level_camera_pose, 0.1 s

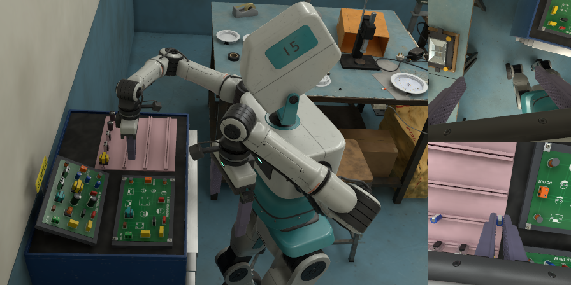R -199 1140 1255, 0 100 0, 2 0 -100, 12. L 89 880 793, 0 100 0, -40 0 92, 128. Base. Camera 1202, 4 65 76, 100 -7 0
R450785564500600500502500400012 L522720448500600500460500592128 B500500500

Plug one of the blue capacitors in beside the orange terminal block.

R456785549500600500502500400000
